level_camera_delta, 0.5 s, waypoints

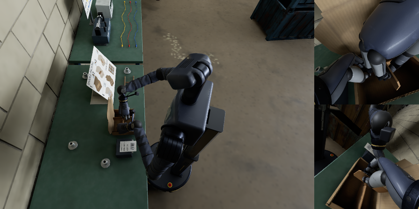R -147 1180 600, 1 100 -9, 14 -9 -99, 0, tips 15 40 124, 23 54 125, 6 53 125, -10 43 56, -22 42 51. L -180 1234 542, -5 95 31, 99 2 11, 0, tips 15 -41 125, 24 -54 125, 6 -54 125, -10 -43 56, -22 -42 51. Base. Camera 1284, 6 85 52, 100 -7 0

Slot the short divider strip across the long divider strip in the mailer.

R499518500500500500501t501511496i499494498m500495497r500500500l500500500 L500502500500500500500t500487495i498507497m499507497r500500500l500500500 B500500500
